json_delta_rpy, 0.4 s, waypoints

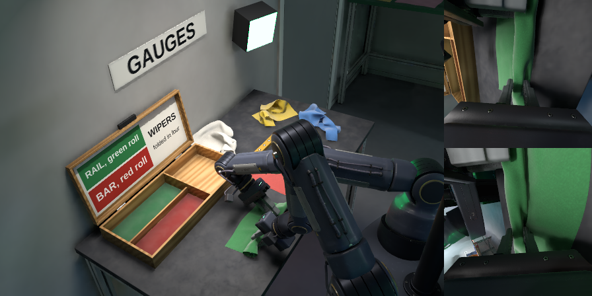R 459 -56 27, -78 -7 -62, 61 5 -79, 22. L 433 70 29, 61 6 -79, -79 -6 -62, 21. Base. Camera -66 760 1068, 53 -59 -62, -78 -63 -7

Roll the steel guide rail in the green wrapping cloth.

{"right": {"position": {"x": -2.8, "y": 0.0, "z": 0.4}, "rotation": {"roll": 0.3, "pitch": -0.2, "yaw": 0.3}, "grip": 0.14}, "left": {"position": {"x": -0.7, "y": -0.2, "z": 1.2}, "rotation": {"roll": -0.2, "pitch": -0.3, "yaw": 0.3}, "grip": 0.13}}
